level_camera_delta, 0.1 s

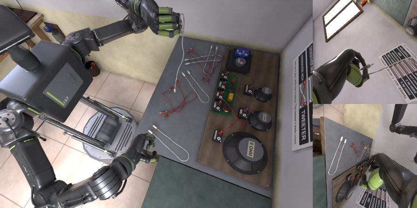R -52 584 122, 76 64 8, -21 12 97, 10, tips 17 29 106, 18 65 107, 6 44 74, -10 40 66, -21 39 60. L 54 310 433, 99 8 -10, 10 1 99, 0, tips 18 -36 106, 20 -56 108, 7 -45 63, -10 -43 56, -22 -42 51. Base. Camera 807, -8 88 46, 100 9 0

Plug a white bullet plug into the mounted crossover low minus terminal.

R500500500500500500501t500500500i500501500m499500500r500500500l500500500 L500498500501500498500t501496498i501506496m500500500r500500500l501501501 B500500500
